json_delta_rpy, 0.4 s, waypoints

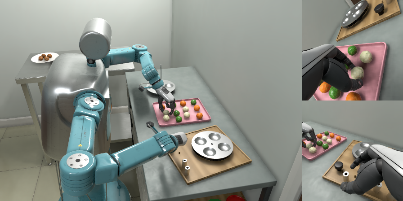R 408 -277 80, -16 59 -79, 97 25 0, 26, tips 15 18 124, 15 76 126, 6 43 75. L 458 26 25, 1 0 -100, -77 64 0, 17, tips 15 -25 124, 15 -70 125, 6 -43 74. Base. Camera 211 -1045 793, 13 83 -54, 99 -16 -2

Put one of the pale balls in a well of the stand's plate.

{"right": {"position": {"x": 0.0, "y": 0.0, "z": -0.1}, "thumb": {"thumb_x": 0.5, "thumb_y": 0.0, "thumb_z": 0.0}, "index": {"index_x": -0.1, "index_y": -0.4, "index_z": 0.0}, "middle": {"middle_x": 0.0, "middle_y": 0.0, "middle_z": 0.1}}, "left": {"position": {"x": 0.0, "y": 0.0, "z": 1.1}, "grip": 0.00, "thumb": {"thumb_x": 0.0, "thumb_y": -4.8, "thumb_z": -1.0}, "index": {"index_x": 0.0, "index_y": 4.0, "index_z": -0.8}, "middle": {"middle_x": 0.0, "middle_y": 0.0, "middle_z": -3.0}}}
